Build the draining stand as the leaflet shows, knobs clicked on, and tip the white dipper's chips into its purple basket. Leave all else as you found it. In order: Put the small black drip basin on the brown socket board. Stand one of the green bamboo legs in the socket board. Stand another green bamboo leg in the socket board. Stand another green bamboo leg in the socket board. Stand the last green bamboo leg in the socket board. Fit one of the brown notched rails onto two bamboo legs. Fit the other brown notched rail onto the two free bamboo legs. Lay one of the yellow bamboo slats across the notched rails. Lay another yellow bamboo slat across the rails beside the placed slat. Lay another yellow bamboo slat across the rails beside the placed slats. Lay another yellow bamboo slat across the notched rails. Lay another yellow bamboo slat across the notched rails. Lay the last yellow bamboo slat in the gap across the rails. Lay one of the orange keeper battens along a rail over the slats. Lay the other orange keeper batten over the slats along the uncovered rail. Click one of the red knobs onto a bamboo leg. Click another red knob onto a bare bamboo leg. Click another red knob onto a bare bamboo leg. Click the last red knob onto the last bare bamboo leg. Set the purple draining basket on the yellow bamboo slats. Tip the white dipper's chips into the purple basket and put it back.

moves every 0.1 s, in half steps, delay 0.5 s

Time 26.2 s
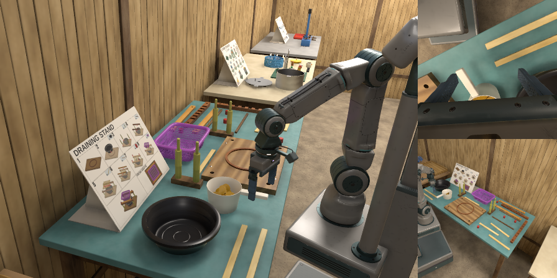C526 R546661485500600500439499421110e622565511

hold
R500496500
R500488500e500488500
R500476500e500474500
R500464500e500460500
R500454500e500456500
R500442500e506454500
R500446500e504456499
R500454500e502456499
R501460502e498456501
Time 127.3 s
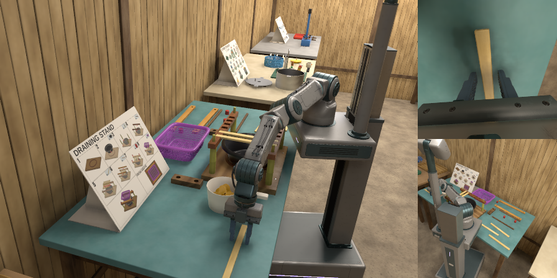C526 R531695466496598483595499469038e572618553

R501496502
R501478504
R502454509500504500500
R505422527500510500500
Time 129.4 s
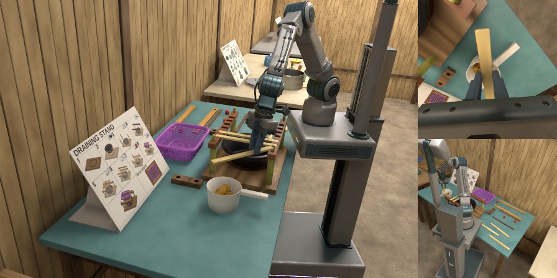C526 R545642527485598491544498410019e587535601

R530496623500548500500
R528496614500544500500
R522498589502534499500
R514498559502524499500
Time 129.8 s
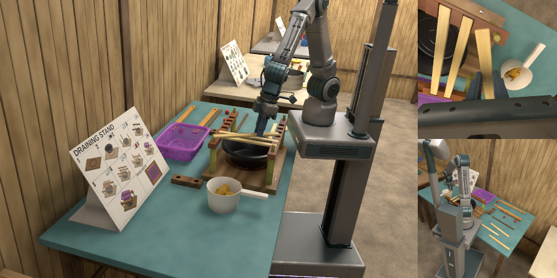C526 R551640553483598497510499400019e602526613

R505500527
hold
R498500501
hold
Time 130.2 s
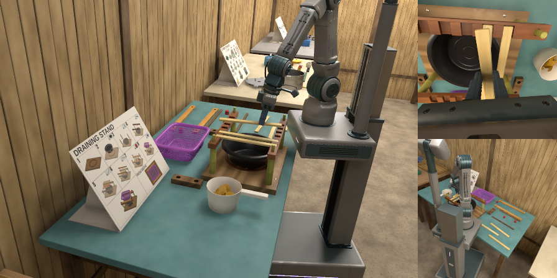C526 R557639578483598502477498403019e615522621

R500502500502500499500
R497522500511500498500
R497546500522500494500
R497560500527500492500
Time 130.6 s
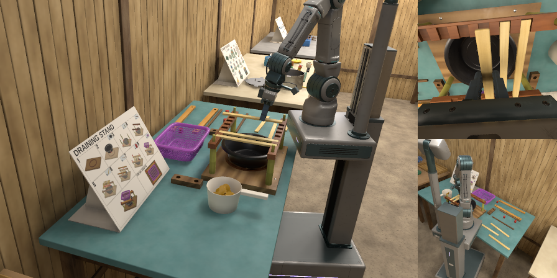C526 R558639583483599504470499405019e617521622

R500558500526500493500
R500544500517500496500
R500530500e464514483
R500518500
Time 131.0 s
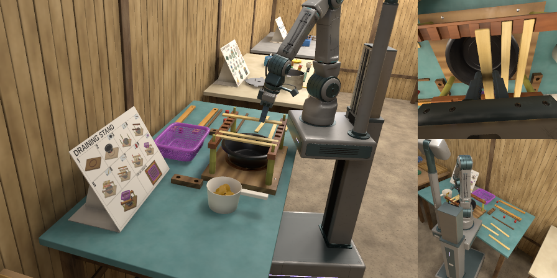C526 R557643583485598512470507405019e610523619

R499512498497500503500
R500508497487500503500
R502508499475500508500
R501508504471500509500
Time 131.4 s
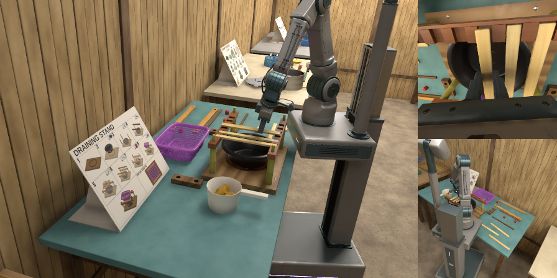C526 R557653583489596524471520407019e598527611

R503508503475500508500
R500506500486500505500
hold
R500502500
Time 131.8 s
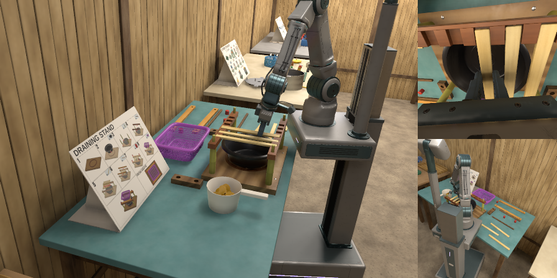C526 R557655583487598516470511405019e599527613

hold
R500502500500500500513
hold
hold
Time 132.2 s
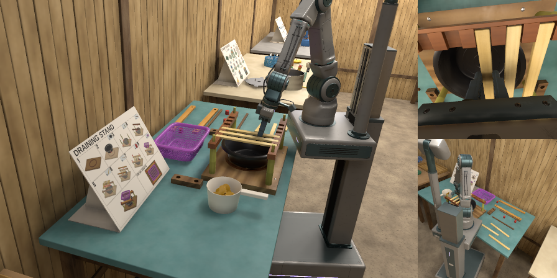C526 R557656583483598504470499405019e601525616

hold
hold
hold
R497480505500502500506
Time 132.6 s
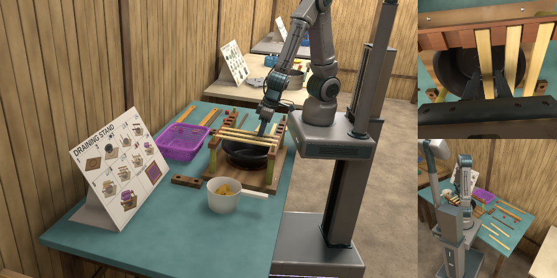C526 R557657583483598504470499405032e601525616

R489458515497508500500
R467452545492520499500
R448462574486532499500
R441474599483538499500
R446482611483540499500
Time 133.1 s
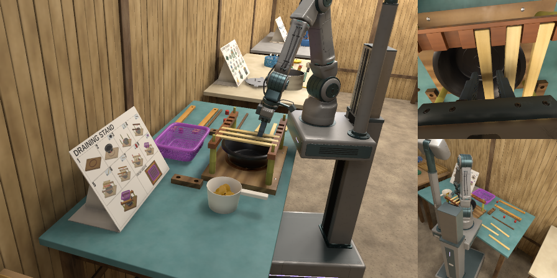C526 R557655583483598504470499405036e602525616

R458486619485540498500
R470488624485540498500
R486488627483540496500
R500488628485538495500
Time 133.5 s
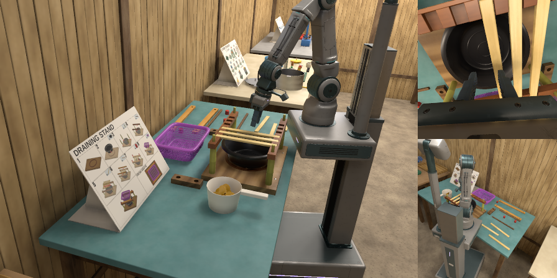C526 R548647596484599499452491413038e608523624

R513494627485538495500
R526502624488538495500
R542512618486538493500
R553522613486538493500
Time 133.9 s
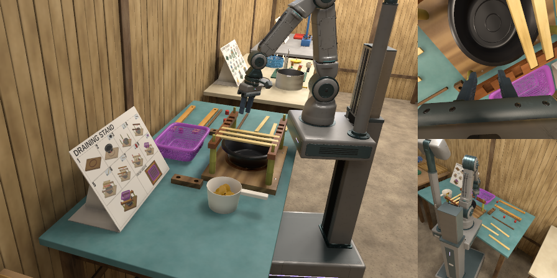C526 R542645622485598492429483431038e610522631

R562530608485538492500
R572534601485538489500
R580534595485540489500
R586534589485540489500
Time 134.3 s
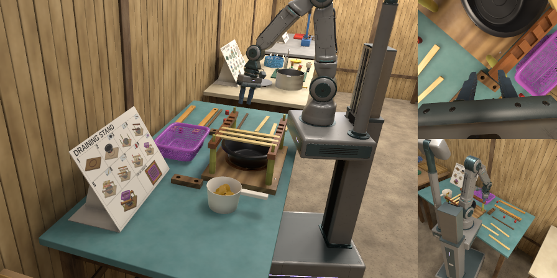C526 R546645647485598486413480455038e611522637

R592536581485542486500
R597538575484542485500
R599536565484542485500
R596534555485540486500
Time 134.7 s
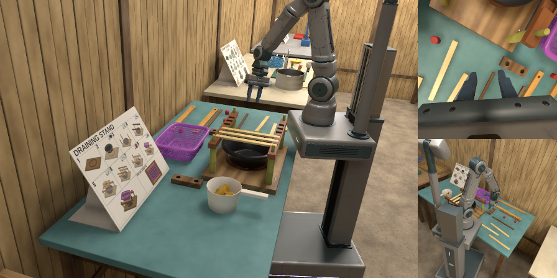C526 R560651668487597479403483483038e608524646

R575526538489530488500
R549518523494520490500
R525508510498510494500
hold
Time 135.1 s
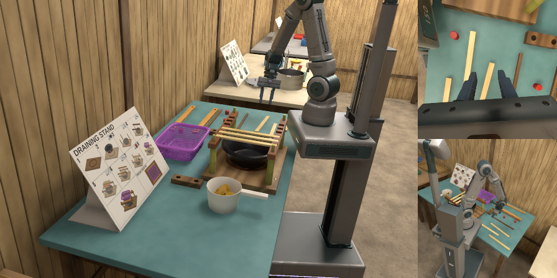C526 R580659684488595471401492514038e604528658

hold
R499500498
hold
hold
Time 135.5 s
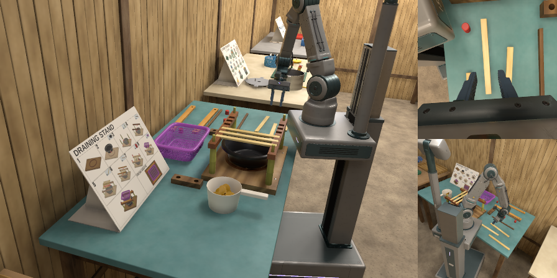C526 R591663690489594467405499530038e604531666

R500520500
R500542500e489520539
R498566501
R500582503
R501592502
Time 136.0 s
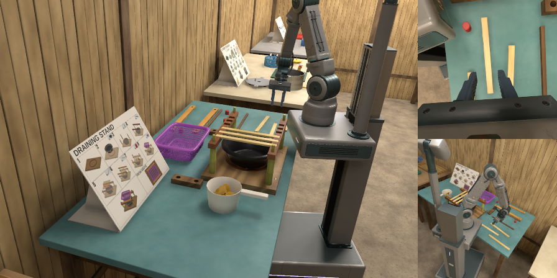C526 R591663690489594468405500530038e604531666

R500592500
R500578500
R500564500
R500544500
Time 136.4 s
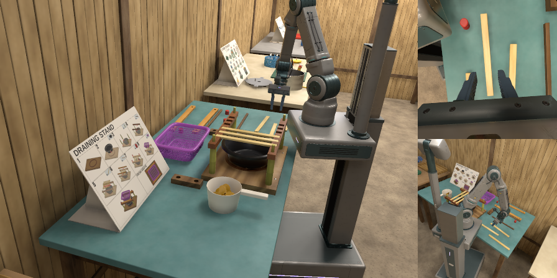C526 R591672690489594467405500530038e600538677

R500530500
R500514500
hold
hold
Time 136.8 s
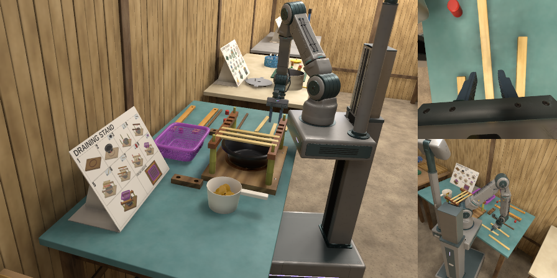C526 R591690690489594467405500530038e597550692

R500500500500500500462
hold
hold
hold
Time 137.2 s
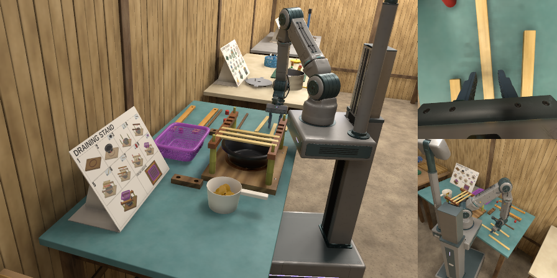C526 R591695690489594467405500530038e597553695

R500496500
R499476498
R495448497500496500500
R483414486500488500500
